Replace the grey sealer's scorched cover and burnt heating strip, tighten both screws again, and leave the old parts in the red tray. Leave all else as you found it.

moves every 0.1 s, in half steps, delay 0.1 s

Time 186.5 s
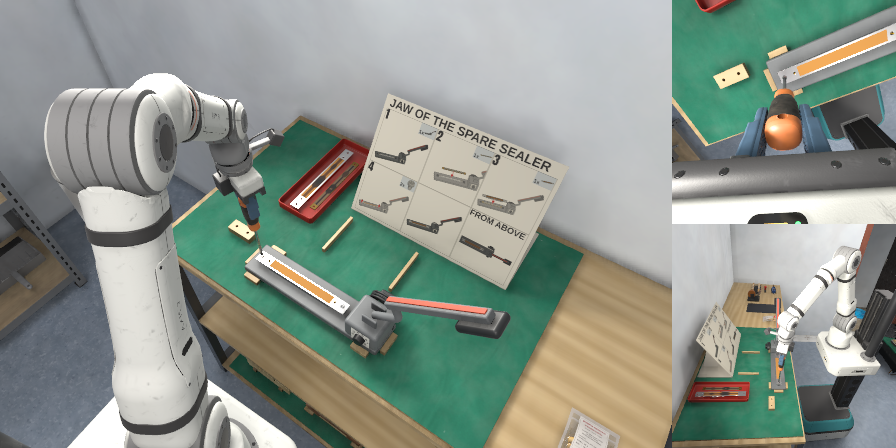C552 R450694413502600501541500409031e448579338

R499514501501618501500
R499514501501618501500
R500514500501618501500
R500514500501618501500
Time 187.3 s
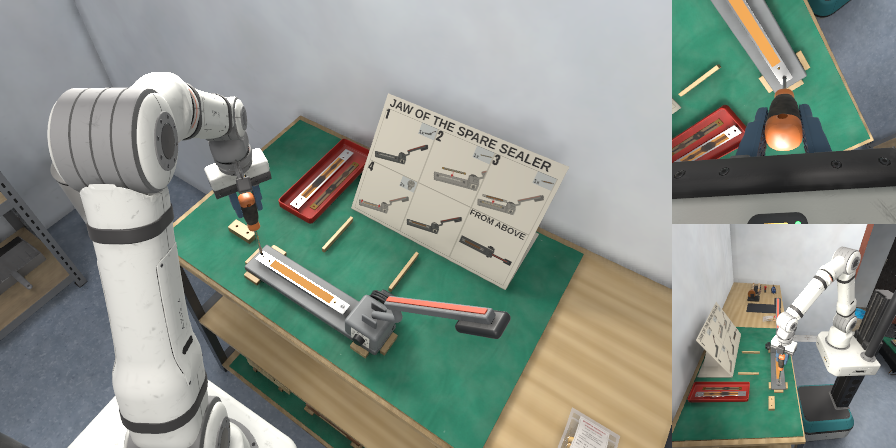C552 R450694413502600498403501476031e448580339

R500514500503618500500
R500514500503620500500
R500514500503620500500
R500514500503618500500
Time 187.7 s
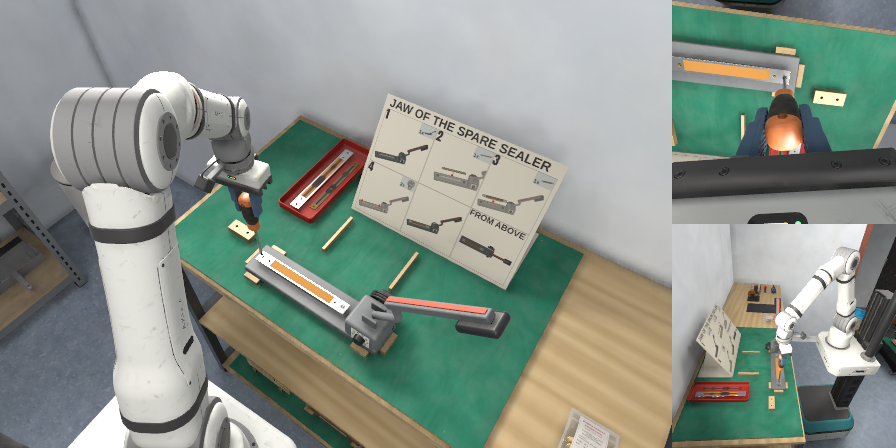C552 R450694413500600498420501560031e448580339

R500514500503618500500
R500514500501618501500
R500514503501618501500
R499514501501618499500
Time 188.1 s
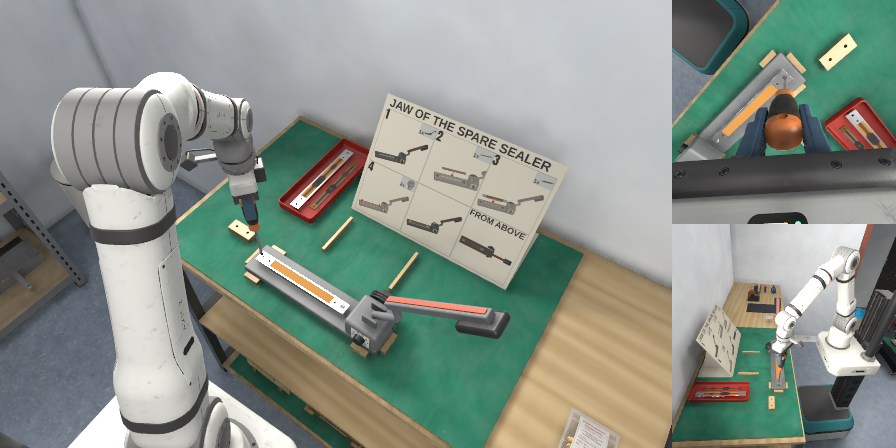C552 R450694413498600499494501600031e448580339

R500514500501618499500
R500514500503618500500
R501514499503618500500
R500514500503618500500
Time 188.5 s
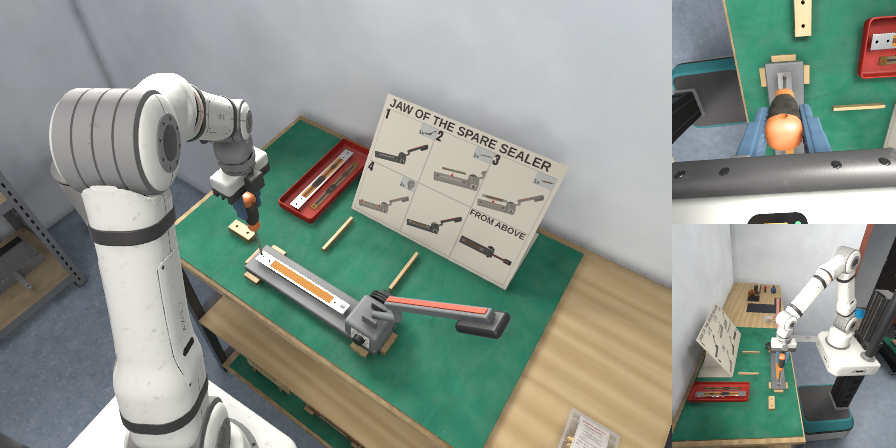C552 R450694413499600501573500568031e448580338

R500514500500610500500
R500514500500570500500
R500514500500526500500
hold
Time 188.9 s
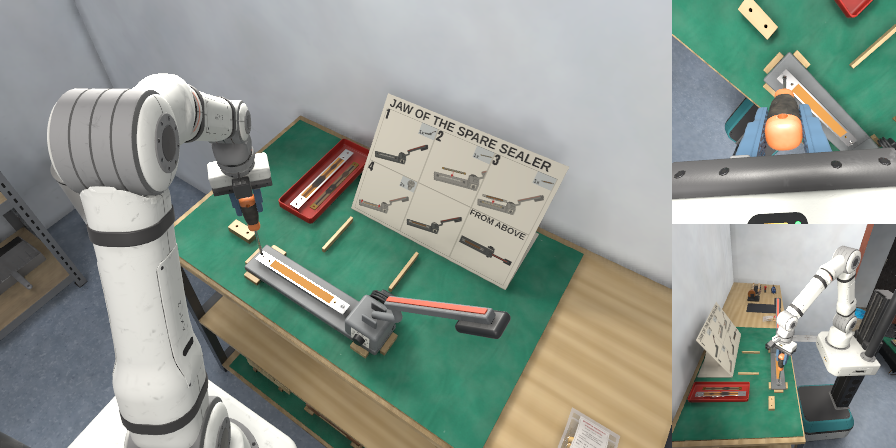C552 R450694413499600502598500522031e448579337

hold
R500502500
R500492500501494501500
R500490500500452500500
R499492499500408500500
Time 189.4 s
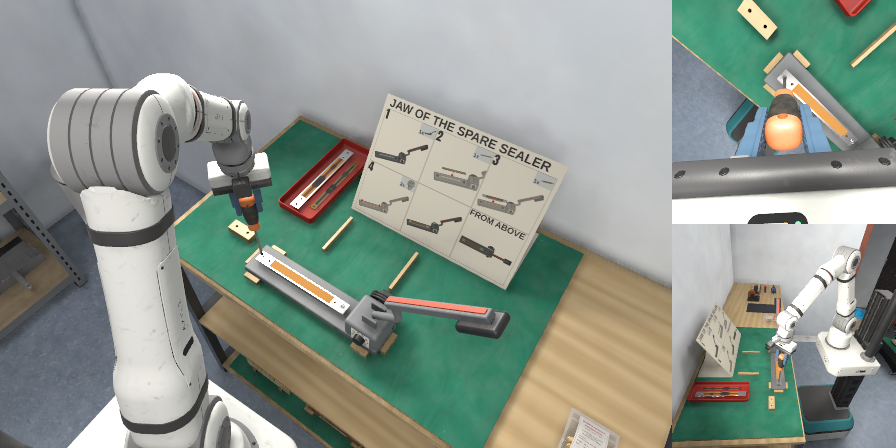C552 R450693413499600502596501528031e448579337

R499498499499390501500
R500498500499386501500
R501498501499384501500
R500500500500384500500
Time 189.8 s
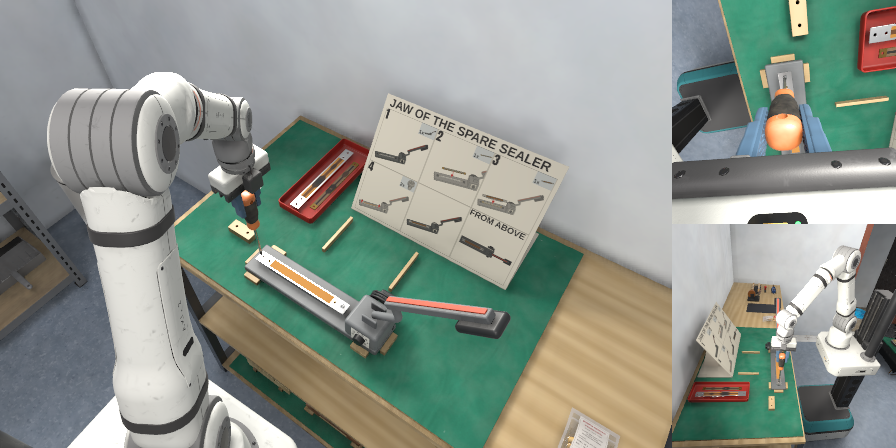C552 R450692413498600500544501590031e448579337

R501500499500386500500
R500500497497386500500
R500500500497384500500
R499500501499384501500
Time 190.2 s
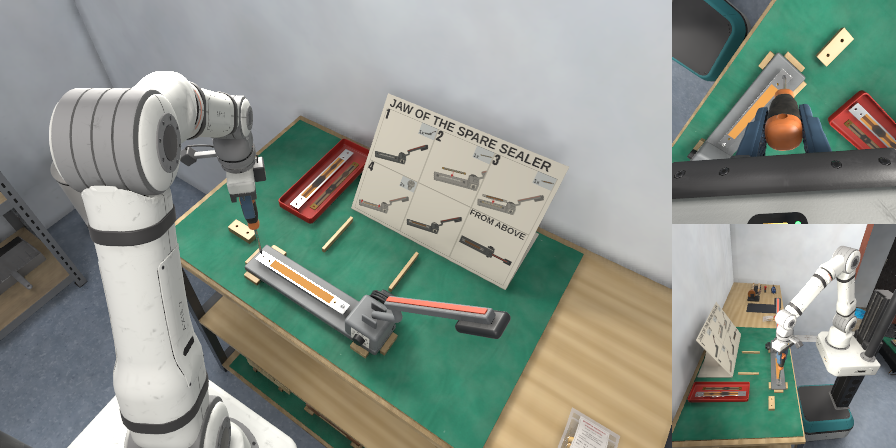C552 R450693413498600498460501592031e448580338

R500498500499386501500
R501498499500386500500
R500500500500384500500
R500500500499384499500
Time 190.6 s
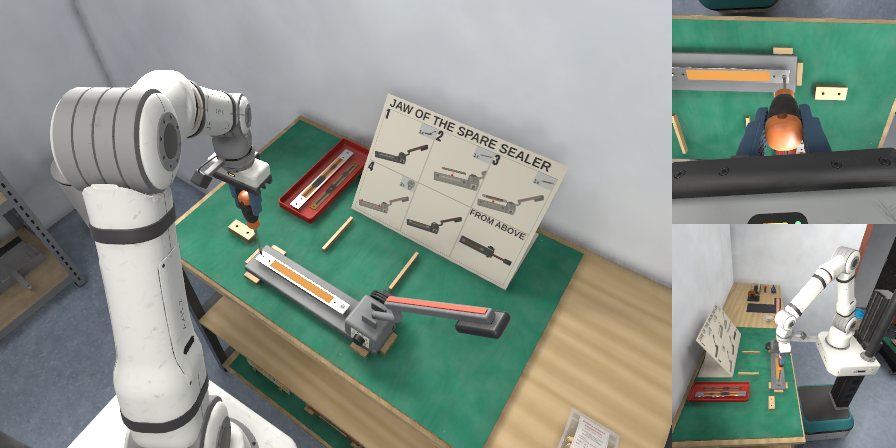C552 R450692413500600498404501529031e448580338

R500500500499384499500
R500500500499384501500
R500500500499386501500
R500498500500386500500
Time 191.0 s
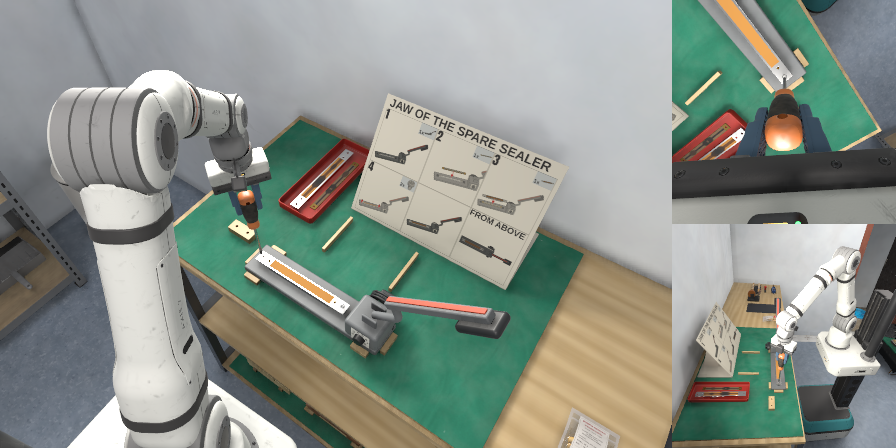C552 R450693413502600498416500445031e448580338

R499498499500384500500
R500498500499384499500
R501500499499384499500
R500502500499392501500
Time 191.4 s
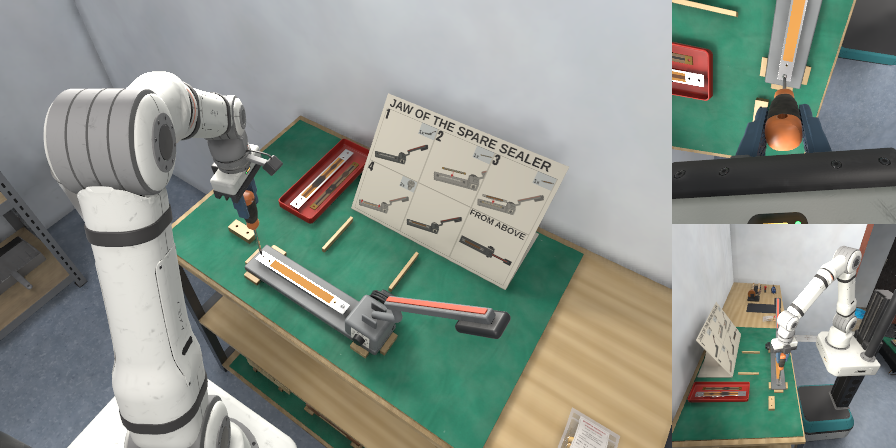C552 R450692413503600500488501401031e447579337

R500508500499434501500
R500514500500484500500
R500510500501544499500
R500506500503592500500
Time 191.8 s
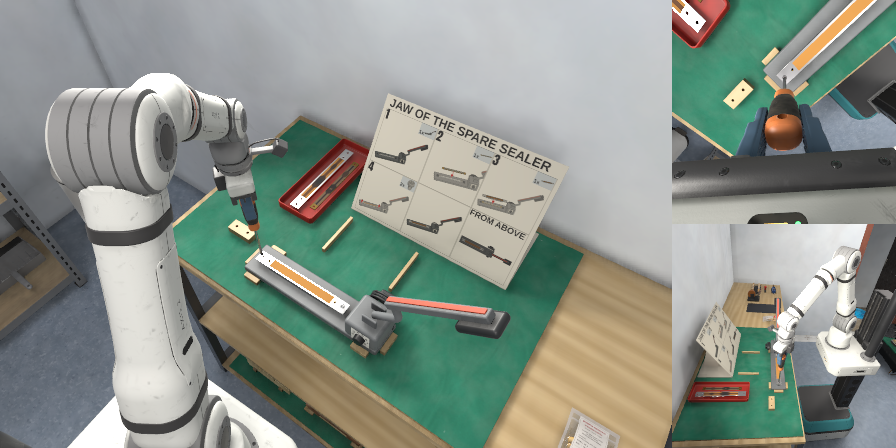C552 R450694413503600501514500401031e447579338

R500506500501612501500
R500506500501618501500
R500506500501618501500
R500506500501618501500
